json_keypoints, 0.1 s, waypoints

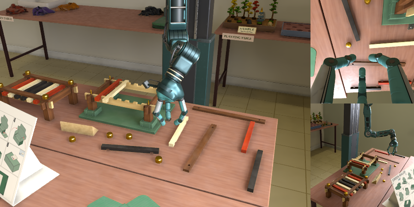R 397 88 890, -1 -1 -100, -84 55 0, 37, tips 0 -27 152, 24 14 152, -23 13 152. Base. Camera 1303 400 1466, -82 -33 -47, -37 93 0
{"arm": {"points": [398.5, 89.5, 1010.3, 421.1, 72.0, 890.3, 373.1, 103.3, 890.4], "thumb": [0.0, -26.9, 152.5], "index": [23.6, 13.7, 152.4], "middle": [-23.1, 13.3, 152.5]}, "base": [0.0, 0.0, 0.000]}

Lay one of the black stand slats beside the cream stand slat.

{"arm": {"points": [415.4, 182.0, 1009.4, 443.0, 175.3, 889.3, 386.9, 188.6, 889.5], "thumb": [0.0, -26.7, 152.4], "index": [23.5, 13.5, 152.1], "middle": [-22.7, 13.7, 152.5]}, "base": [-0.1, 0.0, 0.000]}
